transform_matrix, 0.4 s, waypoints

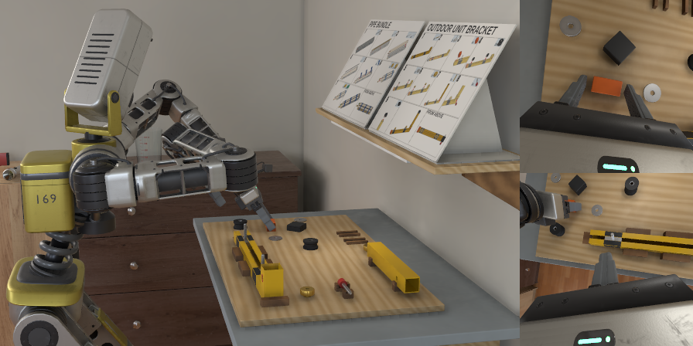R 346 82 949, 51 17 -84, 32 -95 0, 0. L 509 246 836, 54 -7 -84, -12 -99 0, 68. Base. Camera 109 -1802 1431, 18 96 -21, 98 -18 -1
right matrix: 0.797 0.318 0.514 0.346 0.266 -0.948 0.173 0.082 0.542 -0.001 -0.840 0.949; gripper: 0.000
left matrix: 0.832 -0.121 0.541 0.509 -0.098 -0.993 -0.070 0.246 0.546 0.005 -0.838 0.836; gripper: 0.068
base: 0.000 0.000 0.000

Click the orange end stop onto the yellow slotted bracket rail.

left matrix: 0.832 -0.120 0.541 0.509 -0.098 -0.993 -0.069 0.246 0.546 0.005 -0.838 0.836; gripper: 0.037
